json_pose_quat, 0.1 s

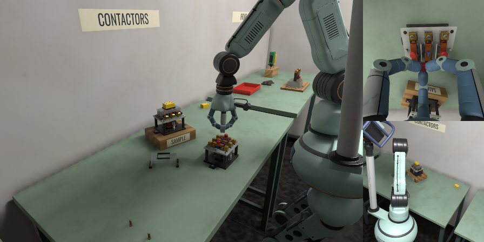R 301 240 122, 1 0 -100, 53 84 0, 9, tips 0 -12 132, 11 6 132, -11 6 132. Base. Camera -38 963 512, 54 -74 -41, -81 -58 -3
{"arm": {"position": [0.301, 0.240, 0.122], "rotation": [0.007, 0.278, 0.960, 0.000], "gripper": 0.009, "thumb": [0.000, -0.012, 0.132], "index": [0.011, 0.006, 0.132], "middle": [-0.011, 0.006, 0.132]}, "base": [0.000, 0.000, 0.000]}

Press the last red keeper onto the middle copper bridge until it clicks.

{"arm": {"position": [0.295, 0.250, 0.109], "rotation": [0.003, 0.270, 0.963, 0.004], "gripper": 0.000, "thumb": [0.000, -0.010, 0.131], "index": [0.008, 0.004, 0.130], "middle": [-0.008, 0.004, 0.130]}}
